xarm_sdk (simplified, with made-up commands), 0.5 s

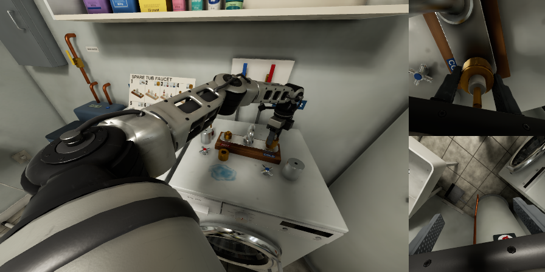R 358 -310 420, 0 0 -100, 0 100 0, 110. L 614 278 88, 0 -1 -100, 100 8 0, 48. Base. Head 55 38. Camera 89 71 473, 46 64 -61, 82 -58 0
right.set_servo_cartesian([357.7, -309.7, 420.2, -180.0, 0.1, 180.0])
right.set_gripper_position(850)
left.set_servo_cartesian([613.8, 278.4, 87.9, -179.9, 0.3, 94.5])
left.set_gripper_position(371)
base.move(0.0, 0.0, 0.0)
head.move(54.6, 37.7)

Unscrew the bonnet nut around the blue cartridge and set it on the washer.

right.set_servo_cartesian([358.4, -309.8, 419.9, -180.0, 0.0, 180.0])
left.set_servo_cartesian([614.3, 278.7, 92.8, -179.8, 0.0, 140.4])
left.set_gripper_position(293)
